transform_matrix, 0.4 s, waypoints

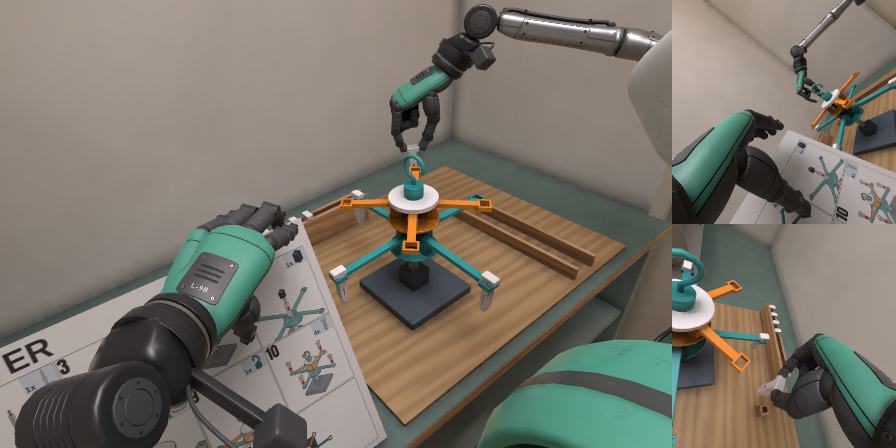R 610 -147 217, 1 0 -100, 59 81 0, 9, tips 15 30 124, 16 63 125, 7 45 63, -10 42 56, -22 42 51. L 406 250 266, 54 -39 -74, -34 70 -62, 96, tips 15 12 123, 21 -106 124, 4 -106 125, -13 -107 122, -28 -104 102. Base. Camera 75 360 565, 70 -43 -57, -57 -82 -9
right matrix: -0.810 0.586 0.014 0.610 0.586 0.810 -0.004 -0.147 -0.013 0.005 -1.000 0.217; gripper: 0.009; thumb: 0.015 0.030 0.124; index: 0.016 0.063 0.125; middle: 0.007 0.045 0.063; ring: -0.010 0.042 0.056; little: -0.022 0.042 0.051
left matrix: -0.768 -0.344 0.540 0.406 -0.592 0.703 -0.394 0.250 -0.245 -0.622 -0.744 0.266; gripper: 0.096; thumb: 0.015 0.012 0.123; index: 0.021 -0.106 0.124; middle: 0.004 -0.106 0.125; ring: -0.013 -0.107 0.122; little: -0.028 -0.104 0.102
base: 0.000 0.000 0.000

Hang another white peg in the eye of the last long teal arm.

right matrix: -0.989 0.147 -0.001 0.513 0.147 0.989 -0.002 -0.178 0.001 -0.002 -1.000 0.232; gripper: 0.000; thumb: 0.016 0.042 0.121; index: 0.017 0.052 0.122; ring: -0.011 0.043 0.056; little: -0.021 0.041 0.051
left matrix: -0.768 -0.344 0.540 0.406 -0.592 0.704 -0.393 0.250 -0.245 -0.622 -0.744 0.266
